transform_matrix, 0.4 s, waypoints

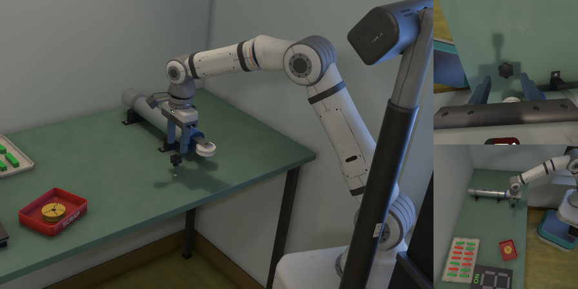R 538 366 109, 0 0 -100, 95 32 0, 54. Camera -828 774 900, 82 -32 -48, -31 -95 10
matrix: -0.323 0.946 -0.003 0.538 0.946 0.323 -0.003 0.366 -0.001 -0.004 -1.000 0.109; gripper: 0.054

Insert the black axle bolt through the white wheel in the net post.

matrix: -0.321 0.947 -0.002 0.538 0.947 0.321 -0.001 0.366 0.000 -0.002 -1.000 0.059
